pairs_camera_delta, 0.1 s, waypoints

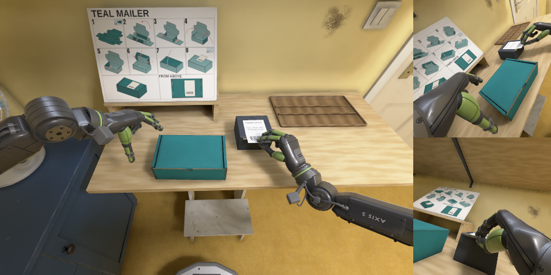R 181 12 611, -59 -24 77, 0 -95 -30, 0, tips 15 40 124, 23 50 125, 6 54 125, -10 40 57, -21 41 52. L -173 12 526, 21 61 77, -48 75 -46, 96, tips 15 13 123, 24 -105 124, 6 -107 125, -10 -40 66, -22 -40 59. Base. Head 0 49. Camera 1410, 0 -66 -75

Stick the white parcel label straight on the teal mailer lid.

R: position x=+0 y=-21 z=-10 rotation rx=-9.7 ry=+0.3 rz=-0.1 thumb thumb_x=+2 thumb_y=+14 thumb_z=-5 index index_x=-2 index_y=-6 index_z=-2 middle middle_x=+0 middle_y=-8 middle_z=-4 ring ring_x=+0 ring_y=+2 ring_z=-1 little little_x=+0 little_y=+1 little_z=-1 | L: position x=+0 y=+0 z=+0 thumb thumb_x=+0 thumb_y=+0 thumb_z=+0 index index_x=+0 index_y=+0 index_z=+0 middle middle_x=+0 middle_y=+0 middle_z=+0 ring ring_x=+0 ring_y=+0 ring_z=+0 little little_x=+0 little_y=+0 little_z=+0 | base forward=+0 left=+0 turn_left=+0.0 | head pan=-0.7 tilt=-0.1
